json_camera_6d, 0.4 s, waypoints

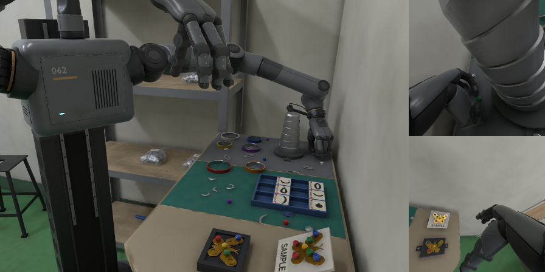R -12 -98 486, -1 94 33, 63 26 -73, 96, tips 17 -13 122, 29 106 123, 6 107 125, -18 107 121. L 406 70 1130, -1 95 33, -16 -32 93, 10, tips 17 -28 107, 26 -64 109, 6 -44 75, -13 -40 67. Base. Camera 440, 1 -94 -33
{"right": {"position": [-0.012, -0.098, 0.486], "rotation": [0.773, -0.202, 0.601, 0.634, 0.262, -0.728], "gripper": 0.096, "thumb": [0.017, -0.013, 0.122], "index": [0.029, 0.106, 0.123], "middle": [0.006, 0.107, 0.125], "ring": [-0.018, 0.107, 0.121]}, "left": {"position": [0.406, 0.070, 1.130], "rotation": [-0.987, 0.039, -0.154, -0.158, -0.325, 0.932], "gripper": 0.010, "thumb": [0.017, -0.028, 0.107], "index": [0.026, -0.064, 0.109], "middle": [0.006, -0.044, 0.075], "ring": [-0.013, -0.040, 0.067]}, "base": [0.000, 0.000, 0.000]}

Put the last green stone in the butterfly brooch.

{"right": {"position": [-0.012, -0.098, 0.486], "rotation": [0.773, -0.203, 0.601, 0.634, 0.262, -0.728], "gripper": 0.096, "thumb": [0.017, -0.013, 0.122], "index": [0.029, 0.106, 0.124], "middle": [0.006, 0.107, 0.125], "ring": [-0.018, 0.107, 0.121]}, "left": {"position": [0.407, 0.078, 1.132], "rotation": [-0.987, 0.039, -0.154, -0.159, -0.325, 0.932], "gripper": 0.010, "thumb": [0.017, -0.028, 0.107], "index": [0.026, -0.064, 0.109], "middle": [0.006, -0.044, 0.075], "ring": [-0.013, -0.041, 0.066]}, "base": [0.000, 0.000, 0.000]}
